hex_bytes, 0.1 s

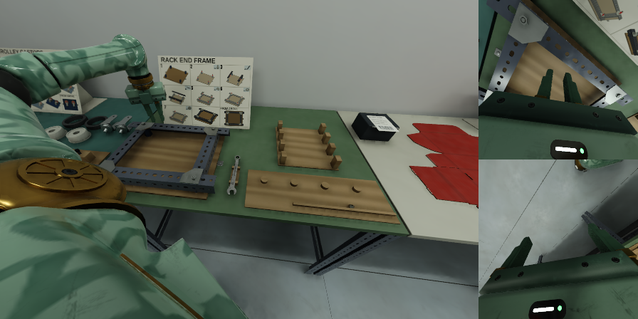R 486 237 -226, 1 100 -1, -74 1 67, 110. L -311 326 537, 0 100 1, 96 0 29, 22. Base. Head 42 46. Camera 445, 0 72 70, 100 0 0

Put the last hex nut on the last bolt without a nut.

80080080080080080000073A8DB8007FC7FE82BCD0800800800800800
